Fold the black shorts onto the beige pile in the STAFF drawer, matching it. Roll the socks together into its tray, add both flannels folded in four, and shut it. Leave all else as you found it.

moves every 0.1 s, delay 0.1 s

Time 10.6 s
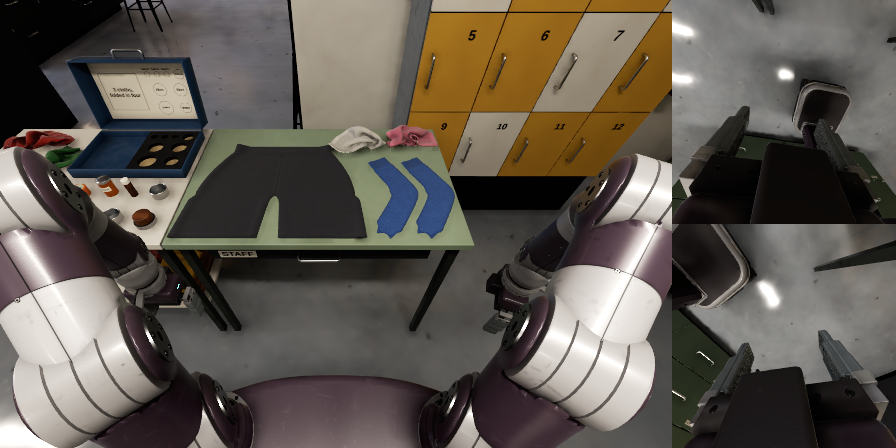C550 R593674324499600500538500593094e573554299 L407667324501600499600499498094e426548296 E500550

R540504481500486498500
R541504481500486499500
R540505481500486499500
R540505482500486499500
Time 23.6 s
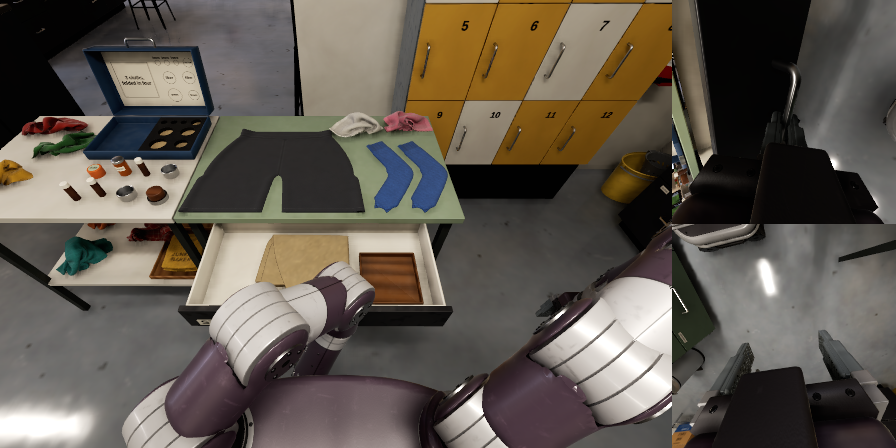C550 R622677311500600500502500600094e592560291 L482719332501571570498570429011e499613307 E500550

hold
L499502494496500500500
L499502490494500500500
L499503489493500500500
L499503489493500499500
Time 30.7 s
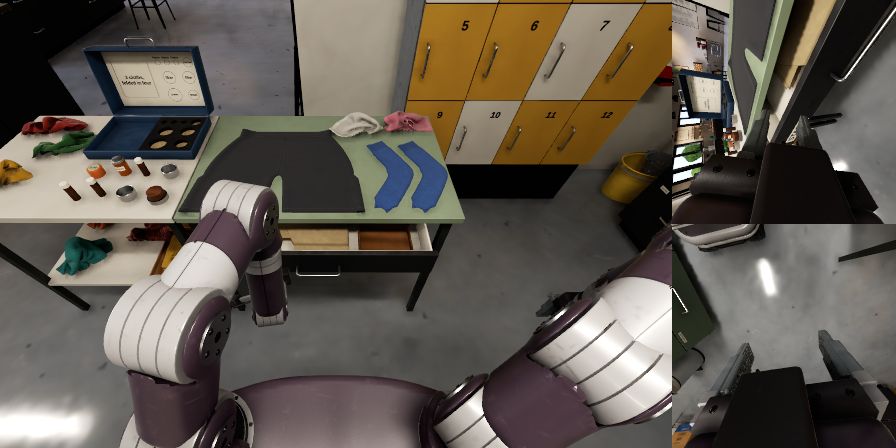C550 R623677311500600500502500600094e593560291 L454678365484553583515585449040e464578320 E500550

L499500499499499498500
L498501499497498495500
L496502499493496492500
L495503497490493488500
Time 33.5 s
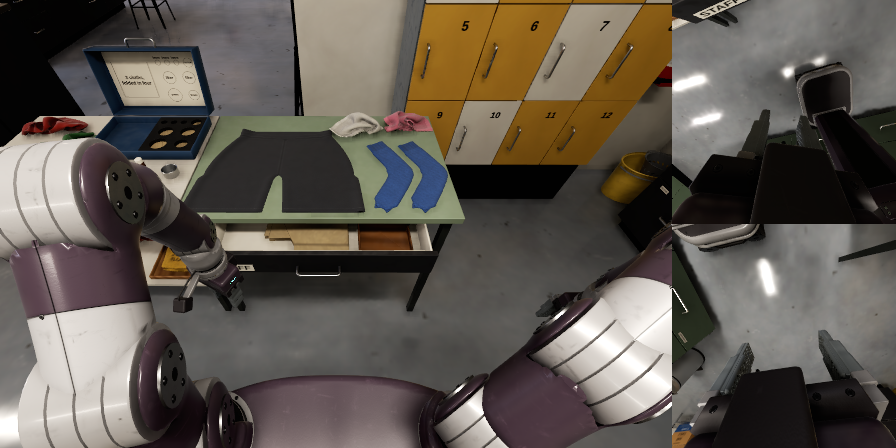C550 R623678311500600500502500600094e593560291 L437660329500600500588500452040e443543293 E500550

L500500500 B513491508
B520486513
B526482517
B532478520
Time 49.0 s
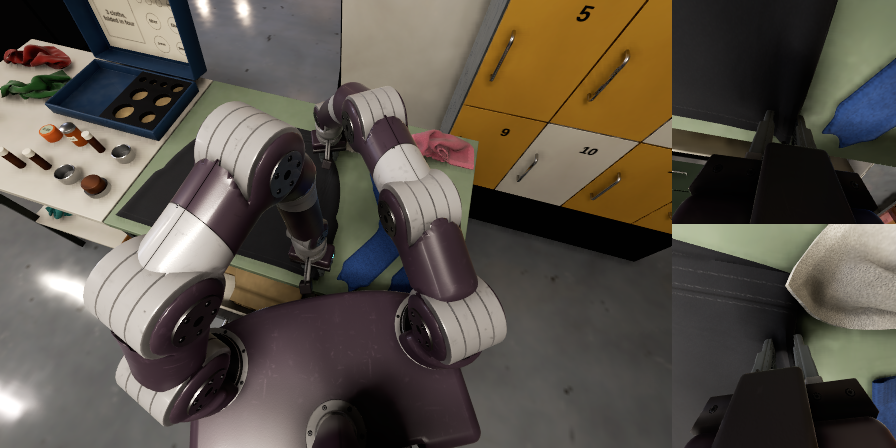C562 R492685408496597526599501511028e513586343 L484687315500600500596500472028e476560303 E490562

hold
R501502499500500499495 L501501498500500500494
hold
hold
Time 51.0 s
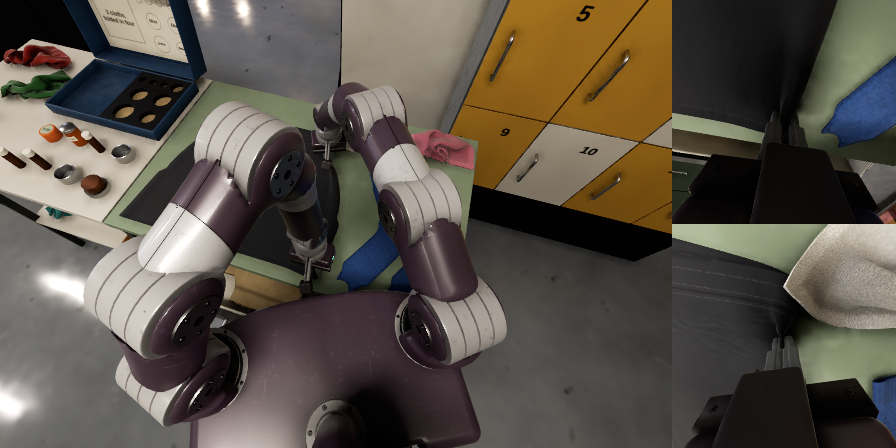C562 R492685408497596526599500511004e513586342 L484687315500600500596500471012e476560303 E490562

hold
hold
R498498500 L497496500
R496494501 L494489501
R494491502 L492487501500500500495
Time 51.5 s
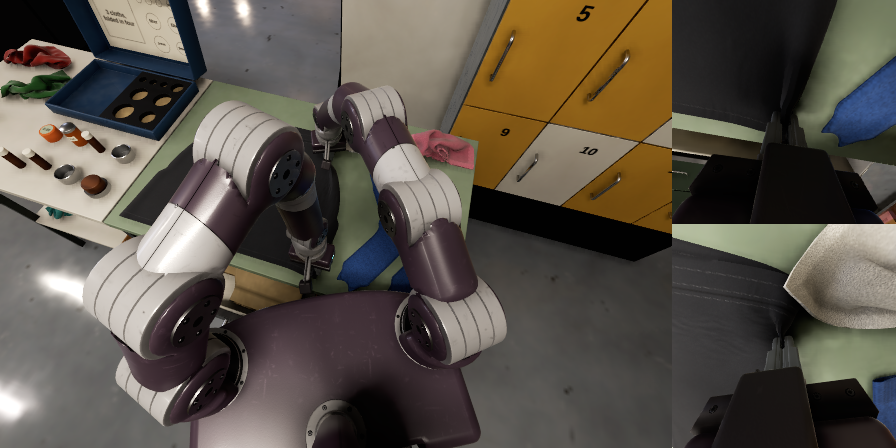C562 R492685408497596526599500511004e512586342 L483686315500600500596500471010e475560302 E490562

R494489501 L492485500500500500495
R494489501 L493485500500500501495
R494489501 L493485501
R494488501501501500500 L490482503
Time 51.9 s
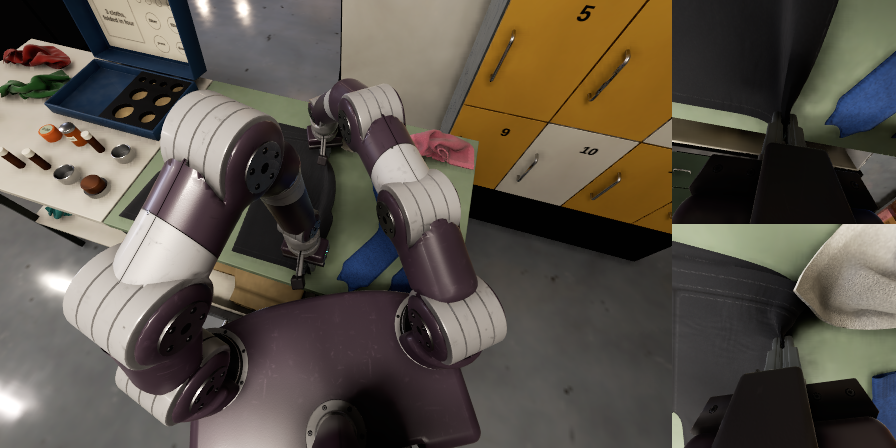C562 R489681408497596526599500511004e511584341 L480680316500600500596500471009e471554299 E490562

R492487502502502501500 L486479503
R492486502503503501500 L485478503
R492486502503503501500 L485479503
R492486501503503501500 L485479503
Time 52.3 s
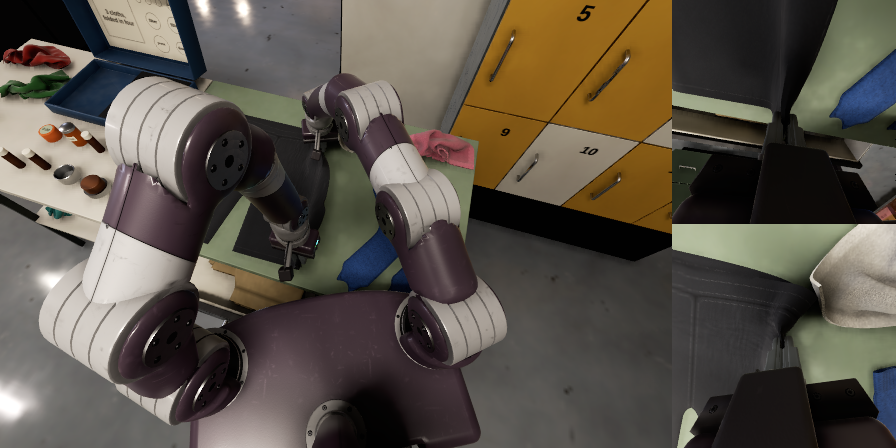C562 R486676410497596529600500508004e510582340 L475671318500600500596500471009e464548295 E490562

R493486502503503501500 L486478504
R493486502503503500500 L486478504
R492486502503503500500 L485478503
R492486502504503501500 L485478503
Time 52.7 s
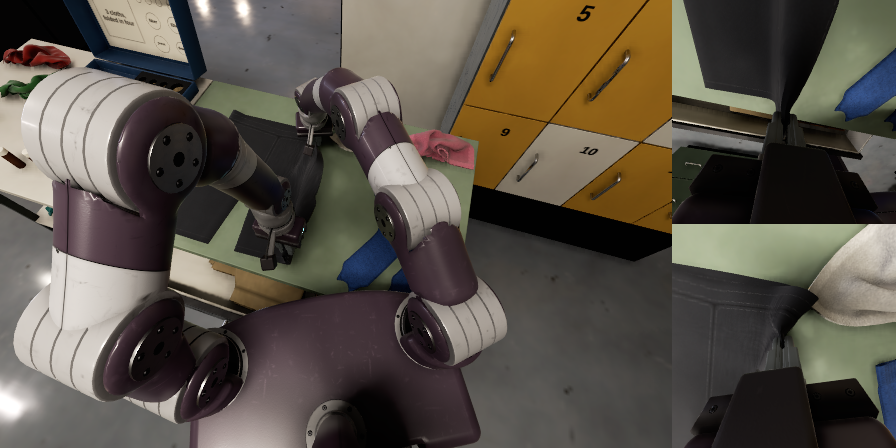C562 R483670411498594533600501503004e508579338 L469661320500600500596500471009e457541289 E490562

R492486502504503501500 L486478504
R493486501503504501500 L486479503
R493486502503504501500 L486479503
R493486502503503501500 L486478504
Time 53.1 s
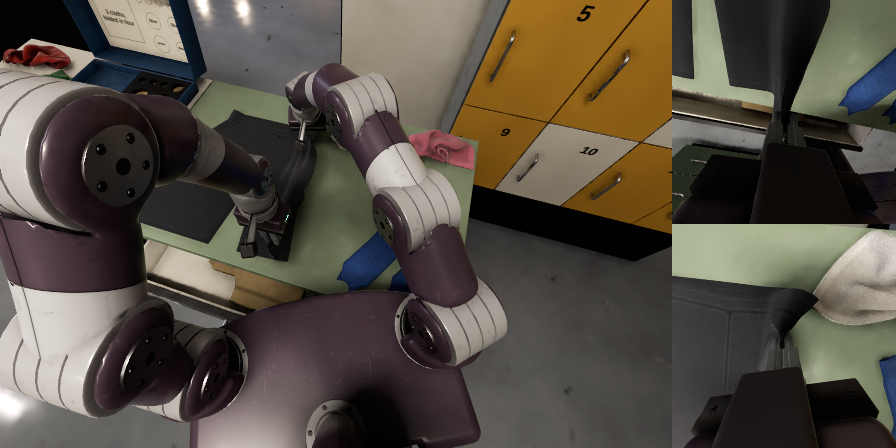C562 R479664412499593538600502498004e507576336 L462652322500600500596500471009e452537283 E490562

R493487502503503501500 L487479503
R496492501 L492487502
hold
hold
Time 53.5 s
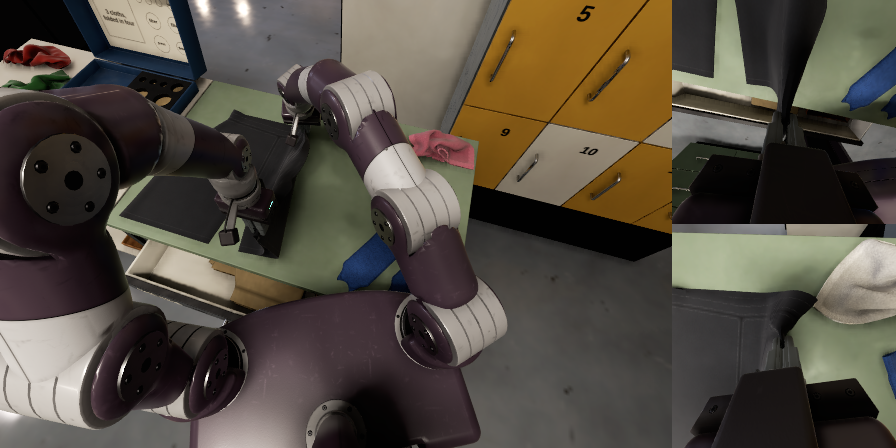C562 R476659413499591541600503494004e506575335 L457644324500600500596500471009e449534278 E490562

hold
hold
hold
L501499498
R501498498
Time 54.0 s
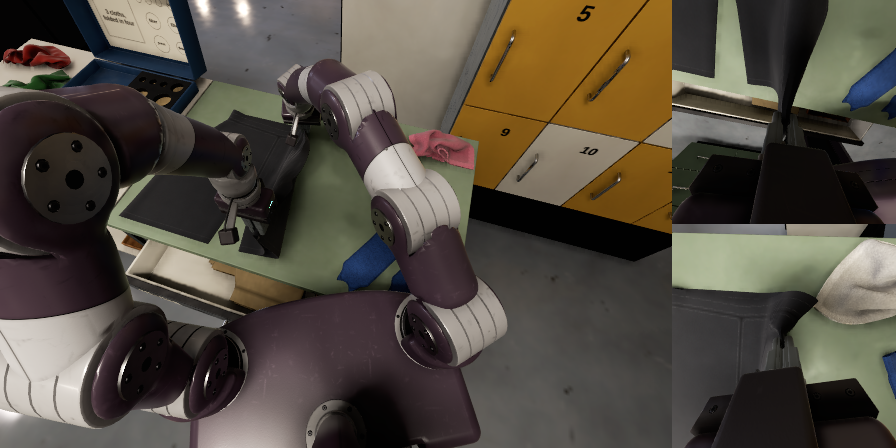C562 R476660413499591541600503494004e506575335 L457644324500600500596500471009e449534278 E490562

hold
L501499499
hold
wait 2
B502503500
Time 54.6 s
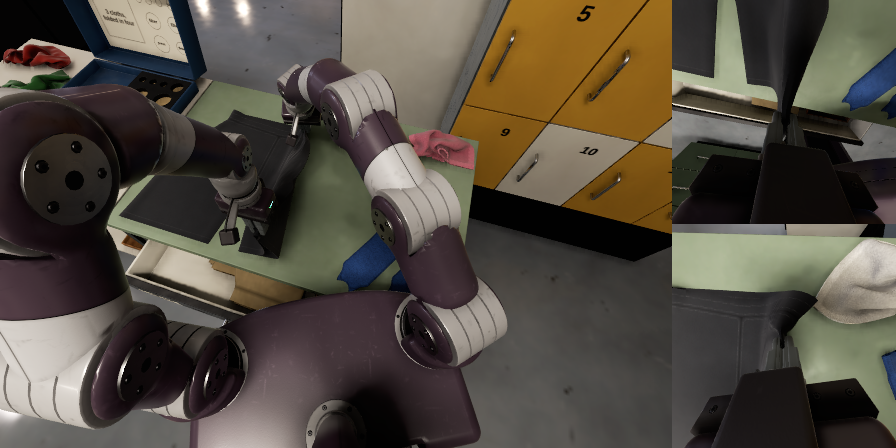C562 R476659413499591541600503494004e506574335 L457644324500600500596500471009e449534278 E490562

B506512500
R499500500 B512524500
B518535500
B523544500
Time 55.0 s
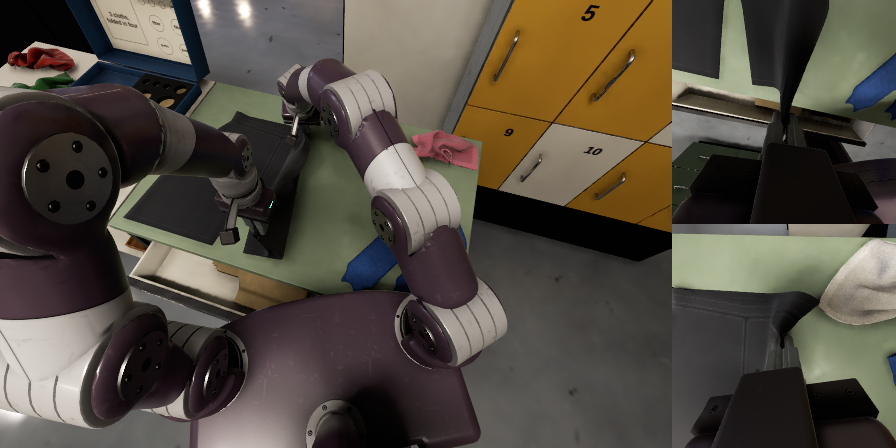C562 R475659413498591541600504494004e503575335 L456644324499600500596501471009e447534278 E490562

B526550500
B528552501
B527552501
B525548500
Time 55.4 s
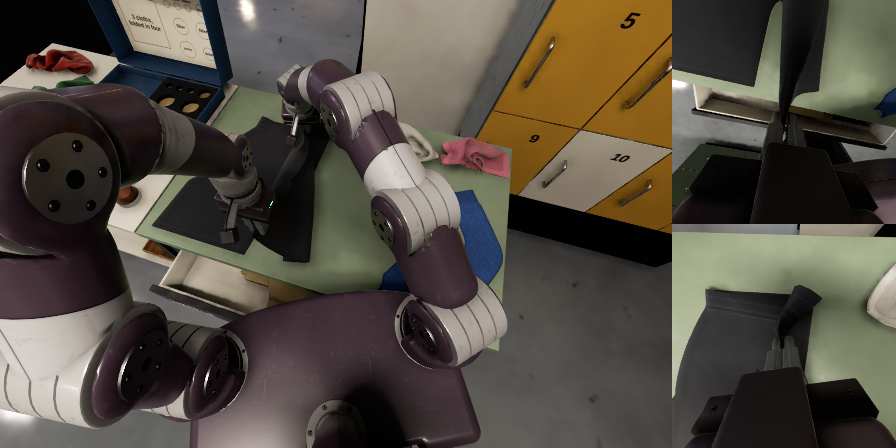C562 R476660413499591541600503494004e506575335 L457644324500600500596500471009e449534278 E490562

B522542500
B517532500
B511521500
B505509500
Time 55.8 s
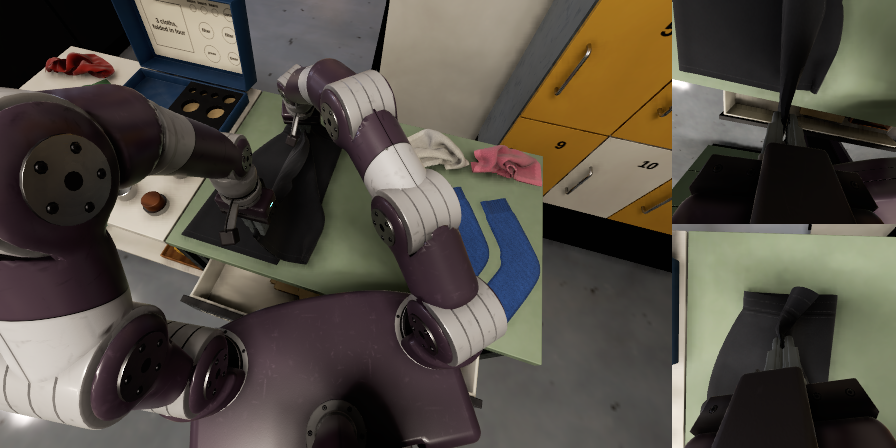C562 R477660412500591541600503494004e507574334 L458644324500600500596500471009e451534277 E490562

hold
hold
hold
hold
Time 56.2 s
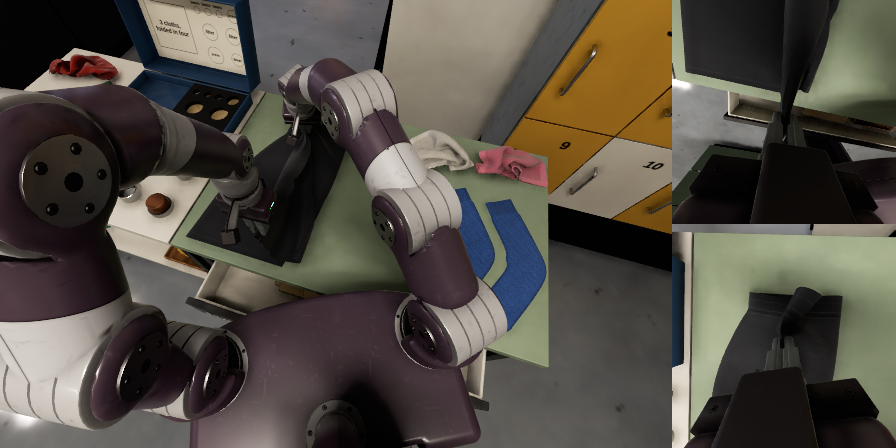C562 R477659413499591541600504494004e505574335 L457644324500600500596500471009e449534277 E490562

hold
hold
hold
hold
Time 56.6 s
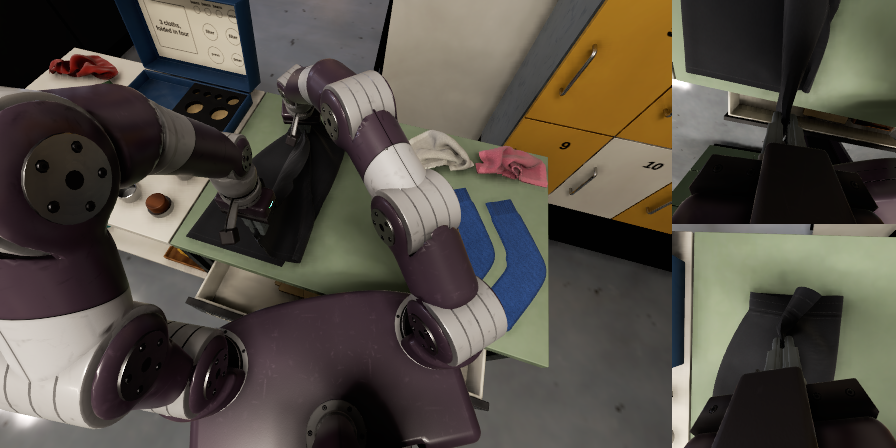C562 R477660413499591541600503494004e506575334 L457644324500600500596500471009e449534277 E490562

hold
hold
hold
hold
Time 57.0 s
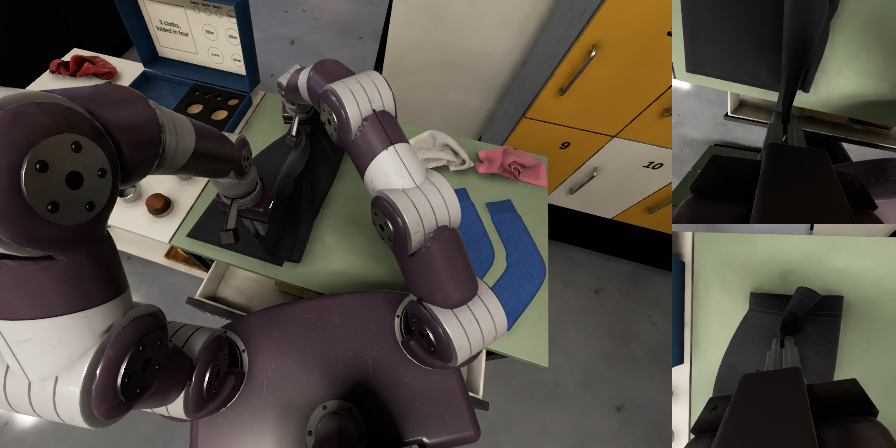C562 R476660413499591541600503494004e506575335 L457644324500600500596500471009e449534277 E490562

hold
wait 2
R499500499501502500500 L491502503
R498500499501504501500 L481504506500501500500
R498500500501504501500 L477505508
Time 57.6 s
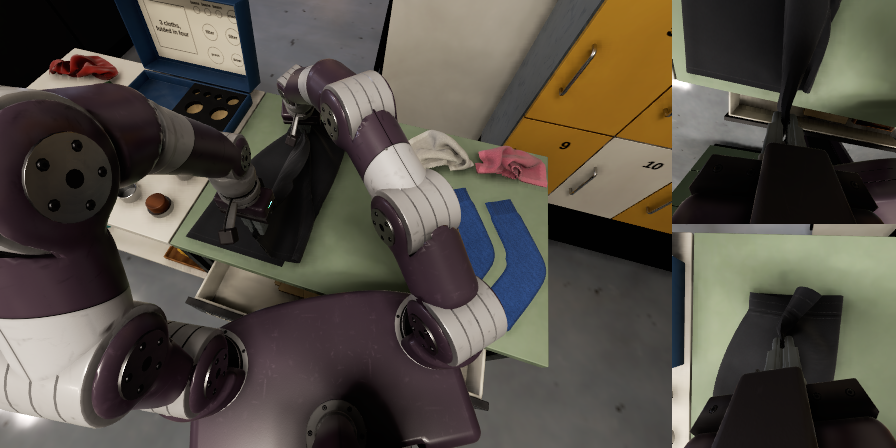C562 R476660413500591541600504493004e505575335 L455644325500600500596500471009e449534278 E490562

R498500500501504501500 L478505508
R498500499501504501500 L478504507501501501500
R498500499501504501500 L478504507
R498500499501505501500 L478505507500501501500
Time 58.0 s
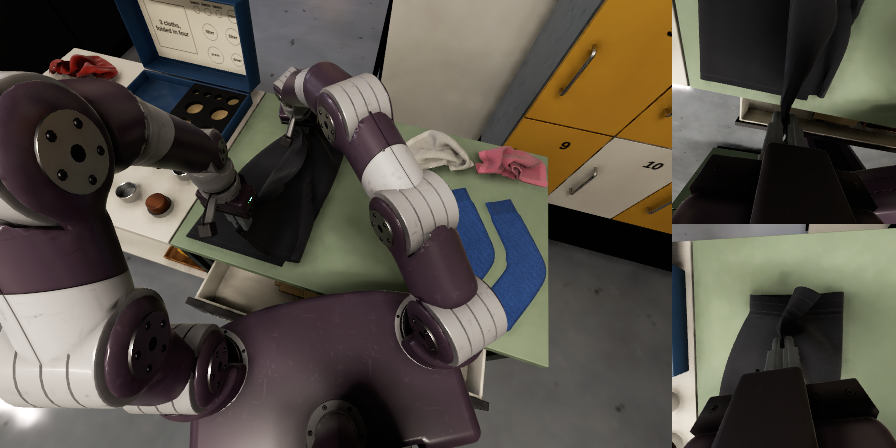C562 R475660413501591542599505487004e504576334 L446647328501600500595499470009e445536282 E490562

R498500499501505501500 L478505507500501501500
R498500499501504501500 L478504507500501501500
R498500499502504501500 L479504507
L487502504
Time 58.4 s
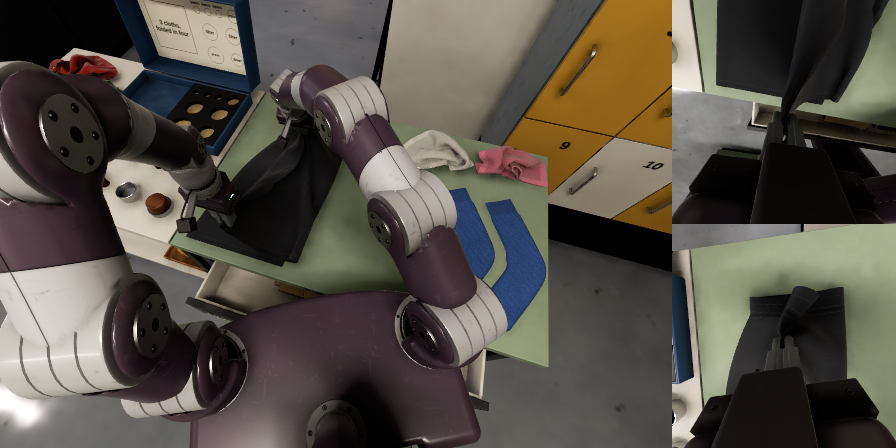C562 R474661413503590543598507480004e503577334 L436649332501600500595499468009e441538287 E490562

hold
R501499499500500501500
hold
hold
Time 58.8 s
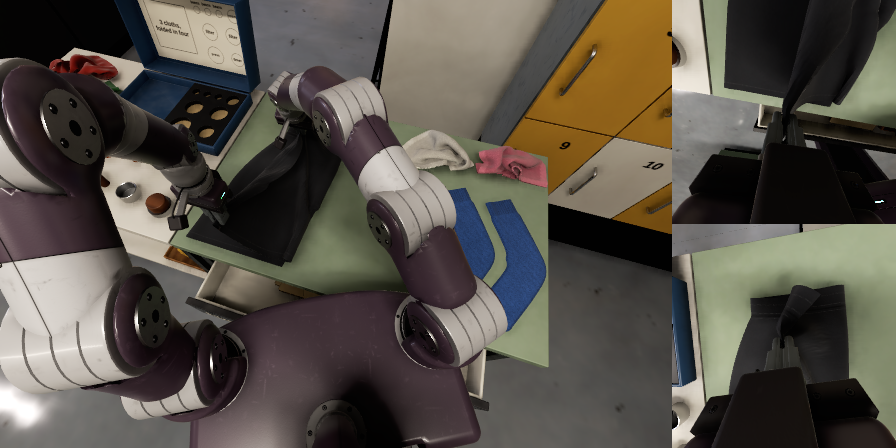C562 R474661413503590544597508478004e503577334 L433650333500600500595500468009e440539289 E490562

hold
hold
L501499499
R502499498 L503499499 B501501500
R504499498 L504499498 B501502500
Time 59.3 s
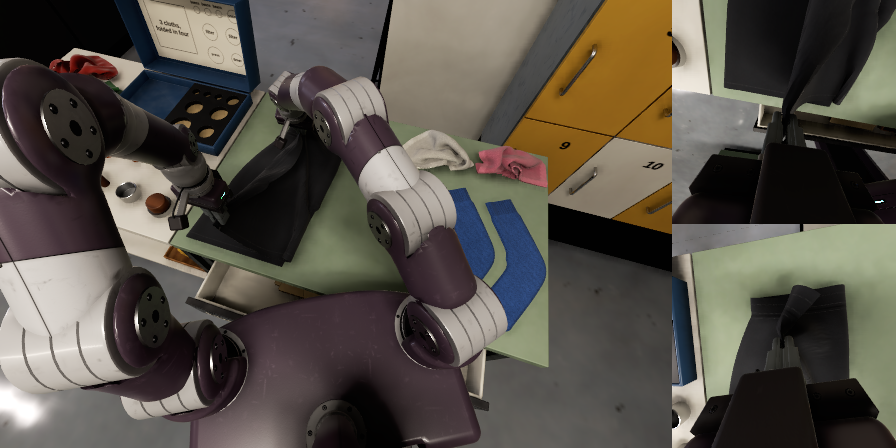C562 R474661413502590544597508478004e503577334 L433650333500600500595500468009e440539289 E490562

R505499498 L504499498 B502503500
R505499498 L505499497 B502505500
R506499498 L506499497 B503506500
R507499496 L507499497 B504506500
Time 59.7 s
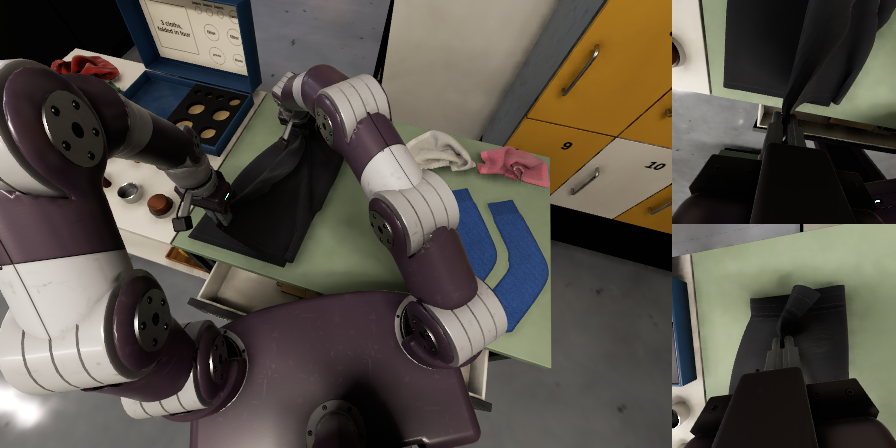C562 R476661412502590544597508478004e504575334 L435650333500600500595500468009e441538288 E490562

R508498496 L508499497 B504507500
R510499497 L510500496 B504508500
R511499496 L511499495 B505509500
R511498495 L511499495 B506510500
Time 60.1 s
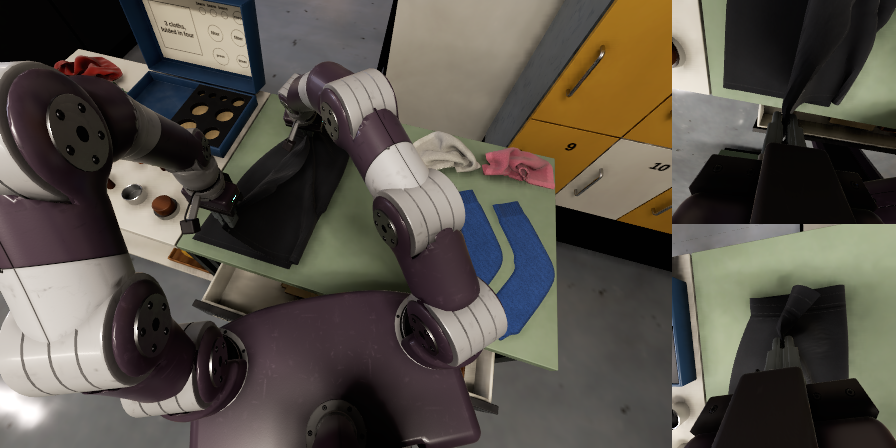C562 R479661411502590544597508478004e506573333 L439650331500600500595500468009e443538287 E490562

R512499495 L512499495 B506511500
R512499495 L512499495 B506512500
R513499495 L513499495 B506512500
R514499494 L514499494 B507512500
